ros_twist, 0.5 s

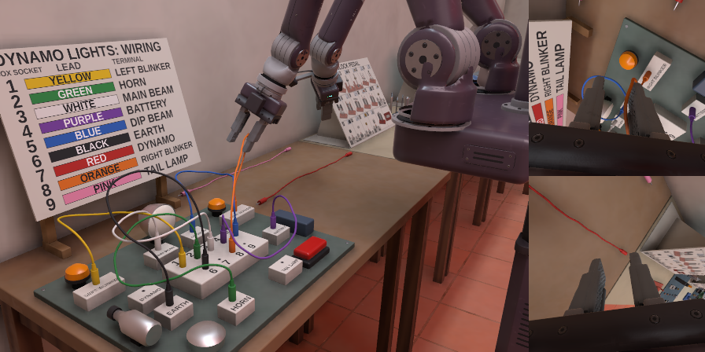R 468 -164 186, 28 -52 -80, 67 -50 55, 32. L 460 218 182, 38 30 -88, -89 -15 -43, 32. Base. Camera -184 1003 468, 56 -76 -34, -80 -59 0

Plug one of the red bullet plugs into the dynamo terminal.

right_twist: {linear: {x: 0.009, y: -0.211, z: -0.080}, angular: {x: -0.55, y: 0.73, z: 0.35}}
right_gripper: {position: 0.032}
left_twist: {linear: {x: 0.010, y: -0.100, z: -0.074}, angular: {x: 0.98, y: 0.47, z: -0.12}}
left_gripper: {position: 0.032}
cmd_vel: {linear: {x: 0.000, y: 0.000}, angular: {z: 0.000}}
